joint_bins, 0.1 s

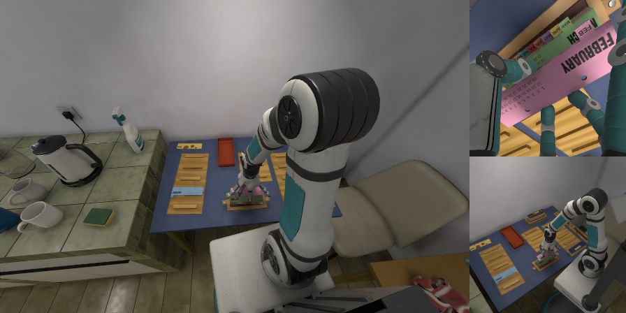R joints -2 13 142 -1 24 14, 385 8 103, 1 -1 -100, 98 -19 1, 50, tips 0 -33 147, 102 -33 139, 19 26 147, -19 27 146, -99 -32 141. Torso joints 702. Base. Camera 15 168 844, 62 -16 -77, -24 -97 0

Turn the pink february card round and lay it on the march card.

127 130 128 127 126 129 56 128 128 128 128 128 128 128 128 128 128 128 128 128 128 128 128 128 128 128
